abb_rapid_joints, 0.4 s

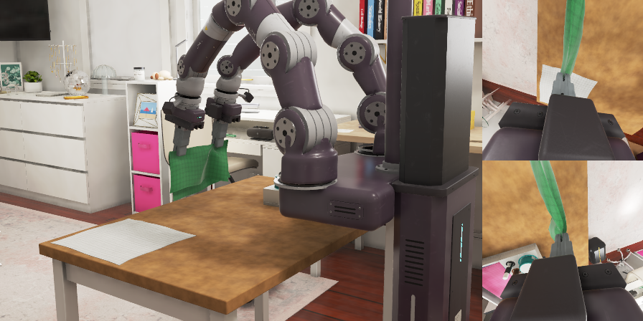R joints -15 21 12 96 -6 37 -70, 519 -84 193, 24 0 -97, 97 -1 24, 2. L joints -16 17 18 93 -6 37 -71, 516 81 194, 25 -1 -97, -97 1 -25, 2. Torso joints 589. Base. Camera -534 1233 465, 58 -79 -19, -81 -59 -2
T_ROB_R: MoveAbsJ [-14.6,21.4,11.7,95.6,-6.0,37.4,-70.1], vmax, fine, tool0;
T_ROB_R: g_MoveTo 2.2;
T_ROB_L: MoveAbsJ [-15.7,17.3,18.2,92.5,-5.9,37.3,-70.8], vmax, fine, tool0;
T_ROB_L: g_MoveTo 2.3;
Set_torso [589.0];
Set_base [0.0,0.0,0.0];

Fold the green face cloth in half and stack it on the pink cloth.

T_ROB_R: MoveAbsJ [-14.6,20.6,11.5,95.9,-5.8,37.5,-70.3], vmax, fine, tool0;
T_ROB_R: g_MoveTo 0.0;
T_ROB_L: MoveAbsJ [-15.8,16.5,18.0,92.8,-6.2,37.5,-70.5], vmax, fine, tool0;
T_ROB_L: g_MoveTo 3.1;
Set_base [0.1,0.0,0.0];
